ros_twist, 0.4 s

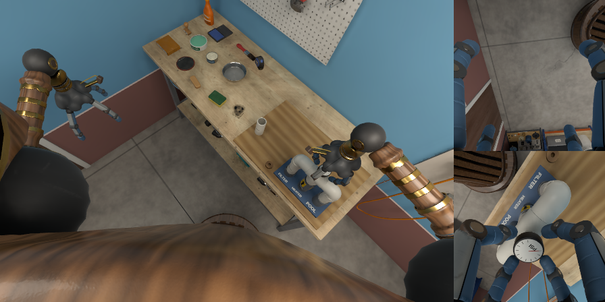R 424 -308 283, 0 -1 -100, 70 -72 1, 59, tips 0 -40 179, 40 0 179, 0 39 179, -39 0 178. L 467 666 307, 0 0 -100, 0 -100 0, 195, tips 0 110 179, 110 0 179, 0 -110 179, -110 0 179. Base. Camera 91 13 1092, 38 8 -92, 20 -98 0

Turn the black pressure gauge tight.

right_twist: {linear: {x: -0.001, y: 0.000, z: 0.002}, angular: {x: 0.01, y: 0.00, z: 1.82}}
right_gripper: {position: 0.060}
right_thumb: {thumb_x: 0.000, thumb_y: 0.000, thumb_z: 0.000}
right_index: {index_x: 0.000, index_y: 0.000, index_z: 0.000}
right_middle: {middle_x: 0.000, middle_y: 0.000, middle_z: 0.000}
right_ring: {ring_x: 0.000, ring_y: 0.000, ring_z: 0.000}
left_twist: {linear: {x: 0.000, y: 0.000, z: 0.000}, angular: {x: 0.00, y: 0.00, z: 0.00}}
left_gripper: {position: 0.195}
left_thumb: {thumb_x: 0.000, thumb_y: 0.000, thumb_z: 0.000}
left_index: {index_x: 0.000, index_y: 0.000, index_z: 0.000}
left_middle: {middle_x: 0.000, middle_y: 0.000, middle_z: 0.000}
left_ring: {ring_x: 0.000, ring_y: 0.000, ring_z: 0.000}
cmd_vel: {linear: {x: 0.000, y: 0.000}, angular: {z: 0.000}}
